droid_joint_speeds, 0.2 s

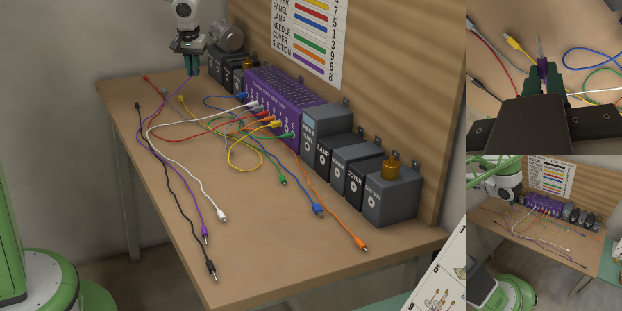R joints -99 85 113 120 -63 -72 -81, 601 251 967, 11 15 -98, 81 -59 0, 13. Torso joints 551. Base. Camera 121 -1336 1553, 32 82 -48, 93 -37 -2

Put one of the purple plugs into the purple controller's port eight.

[0.46, -0.08, -0.02, 0.30, 0.14, -0.20, -0.20, 1.00, -0.007, 0.000, 0.000, 0.00]
